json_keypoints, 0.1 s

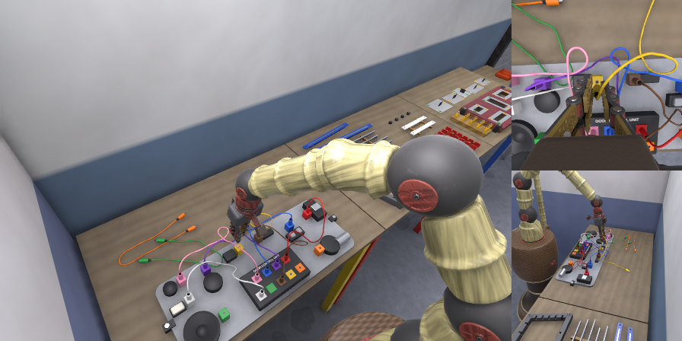R 524 214 949, 17 4 -98, 23 -97 0, 12. Base. Camera 31 411 1755, 64 -31 -70, -38 -92 6
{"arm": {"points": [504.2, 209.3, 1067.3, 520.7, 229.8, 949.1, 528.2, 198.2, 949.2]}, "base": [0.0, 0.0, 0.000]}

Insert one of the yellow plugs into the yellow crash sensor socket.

{"arm": {"points": [513.0, 211.2, 1059.7, 523.5, 227.7, 940.5, 529.8, 201.5, 940.5]}, "base": [-0.1, 0.0, 0.000]}
